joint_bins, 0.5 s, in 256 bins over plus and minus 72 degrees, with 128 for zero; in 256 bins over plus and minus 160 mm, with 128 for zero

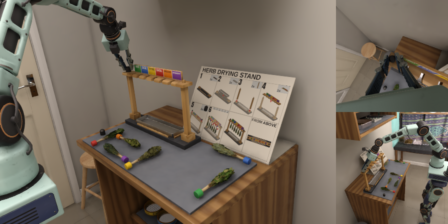R joints -46 38 -22 74 28 35 -25, 650 414 292, 47 36 -80, 63 -78 1, 22. Torso joints 446. Base. Camera -26 -653 529, 60 72 -36, 74 -67 -10

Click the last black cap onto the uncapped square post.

128 126 128 129 128 128 128 60 128 128 128 128
